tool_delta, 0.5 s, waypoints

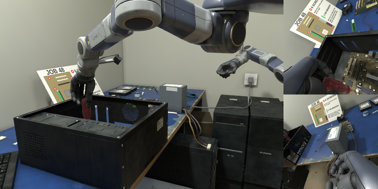R 463 194 1226, -31 49 -81, -86 22 46, 7, tips 17 31 106, 18 63 108, 6 44 74, -10 40 66, -21 39 59. L -210 227 814, -6 100 -5, 45 -2 -89, 23, tips 15 -30 124, 20 -67 125, 3 -68 125, -13 -62 121, -28 -65 109. Base. Camera 411, 0 24 97, 100 2 0

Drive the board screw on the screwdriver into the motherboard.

R500500500500500500500i499501500m500500500r500500500l500500500 L503500494500500500485t503463483i500523492m502516493r500500500l500499500 B500500500
